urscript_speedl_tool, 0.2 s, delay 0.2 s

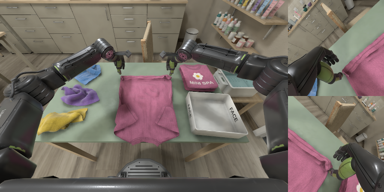R 161 444 545, 1 100 0, -12 0 99, 35, tips 15 22 124, 21 72 125, 4 72 125, -13 73 121, -28 74 109. L -143 443 553, 0 100 0, -15 0 -99, 35, tips 15 -22 125, 21 -71 126, 4 -72 126, -13 -72 122, -27 -74 109. Base. Head 0 52. Camera 521, 0 79 61, 100 0 0

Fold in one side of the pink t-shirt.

speedl(in_tool([0.000, 0.000, 0.000, 0.00, 0.00, 0.00]), a=5) # right
rq_move(162) # right
set_thumb([0.000, 0.000, 0.000]) # right
set_index([0.000, 0.000, 0.000]) # right
set_middle([0.000, 0.000, 0.000]) # right
set_ring([0.000, 0.000, 0.000]) # right
set_little([0.000, 0.000, 0.000]) # right
speedl(in_tool([0.000, 0.000, 0.000, 0.00, 0.00, 0.00]), a=5) # left
rq_move(161) # left
set_thumb([0.000, 0.000, 0.000]) # left
set_index([0.000, 0.000, 0.000]) # left
set_middle([0.000, 0.000, 0.000]) # left
set_ring([0.000, 0.000, 0.000]) # left
set_little([0.000, 0.000, 0.000]) # left
set_base([0.000, 0.000, 0.00])
set_head([0.00, 0.00])
